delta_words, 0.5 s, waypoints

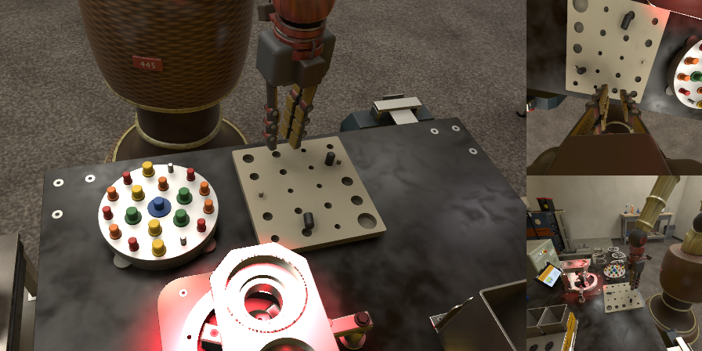R 69 481 494, 0 100 0, -87 0 -49, 24. Base. Camera 547, 6 76 65, 100 -8 0

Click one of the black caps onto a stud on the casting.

R right 81 down 1 near 9 cw 11
